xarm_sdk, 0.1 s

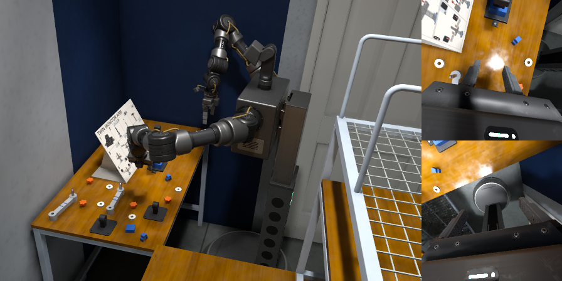R 330 -80 1083, 0 0 -100, 0 -100 0, 110. L 510 297 945, 8 -47 -88, -99 -15 -1, 48. Base. Camera -217 1678 2013, 25 -83 -50, -94 -33 7
right.set_servo_cartesian([329.8, -80.3, 1082.5, -180.0, 0.0, 0.0])
right.set_gripper_position(850)
left.set_servo_cartesian([510.2, 296.8, 944.9, -179.3, -28.6, -81.8])
left.set_gripper_position(369)
base.move(0.0, 0.0, 0.0)

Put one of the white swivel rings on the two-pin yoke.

right.set_servo_cartesian([330.0, -80.2, 1082.5, -180.0, 0.0, 0.0])
left.set_servo_cartesian([497.5, 367.2, 926.6, -179.6, -17.7, -82.2])
